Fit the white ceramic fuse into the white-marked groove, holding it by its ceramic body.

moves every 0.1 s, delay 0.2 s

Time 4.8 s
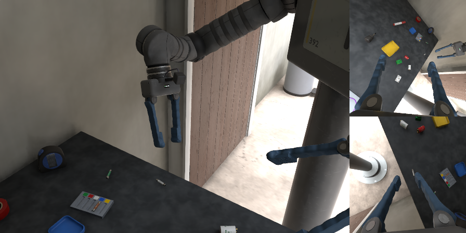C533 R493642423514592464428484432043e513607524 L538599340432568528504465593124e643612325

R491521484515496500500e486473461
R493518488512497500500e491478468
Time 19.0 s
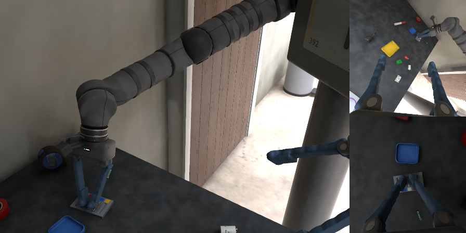C533 R446657394487593467407500537008e513588475 L538599340432567528504465593124e643612325

R504462511500500499540
R506465514500500499540
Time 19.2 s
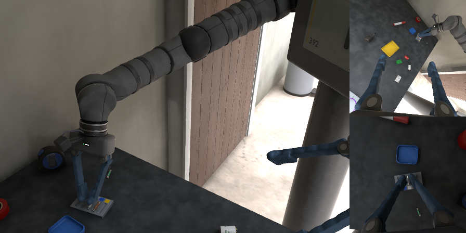C533 R446651394486593467407499537024e510587478 L538599340432567529504464593124e643612325

R506469514500500499540
R505476512500499500540
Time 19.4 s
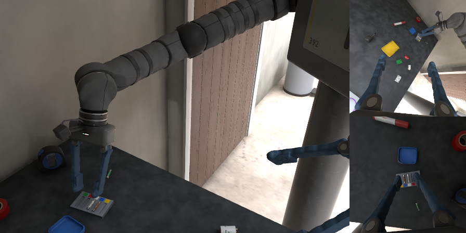C533 R446647396486593467407500537055e508586484 L538599340432567529504464593124e643612325

R504483509500499500540
R503490506500500499521
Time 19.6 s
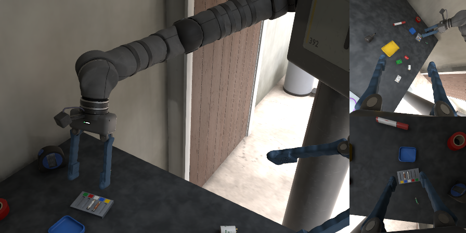C533 R448640399486593466407500537103e506584488 L538599340432567529504464593124e643612325

R502495503500500499500
R500498502
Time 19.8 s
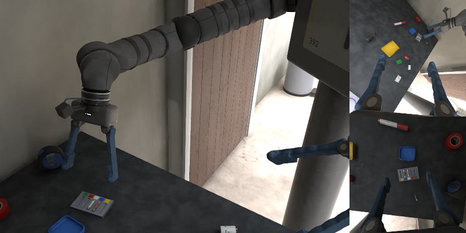C533 R448638400486593466407499536124e506584490 L538599340432567529504464593124e643612325

hold
hold
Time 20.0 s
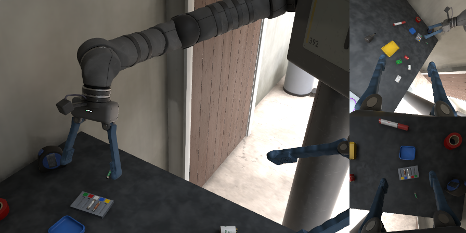C533 R448638401487593466407500537124e505584490 L538599340432567528504464593124e643612325

hold
hold
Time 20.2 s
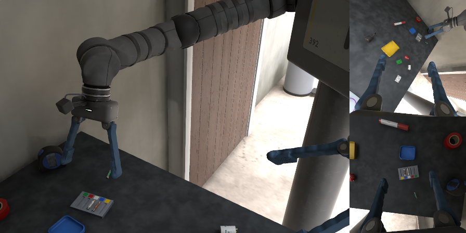C533 R448638401487593466407500536124e505584490 L538599340432567528504465593124e643612325

hold
hold
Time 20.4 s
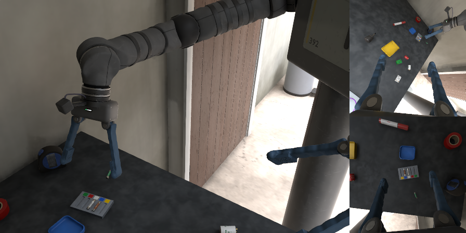C533 R448638401487593466407500536124e505584490 L538599340432567528504465593124e643612325

hold
hold
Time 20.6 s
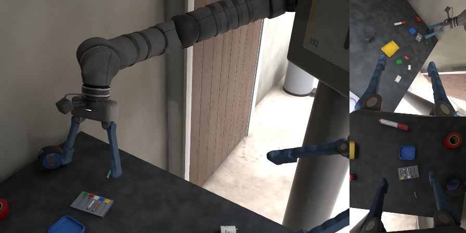C533 R448638401487593466407500536124e505584490 L538599340432567528504465593124e643612325

hold
hold
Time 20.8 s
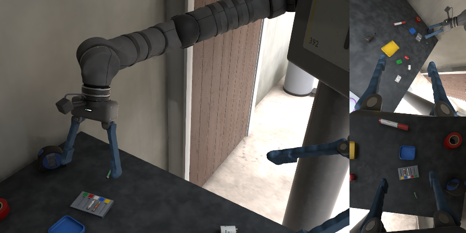C533 R448638401487593466407500536124e505584490 L538599340432567528504465593124e643612325

hold
hold
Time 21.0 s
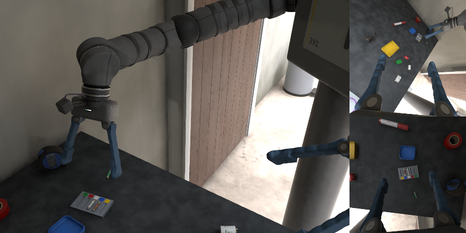C533 R448638401487593466407500536124e505584490 L538599340432567528504465593124e643612325

done
